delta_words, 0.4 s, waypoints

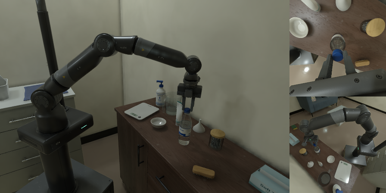R 219 433 831, 0 100 0, 94 0 -33, 29. Camera 643, 0 41 91, 100 -1 0

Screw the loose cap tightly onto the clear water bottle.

R left 2 down 23 tipaway 1 cw 40 tipleft 1 close 29
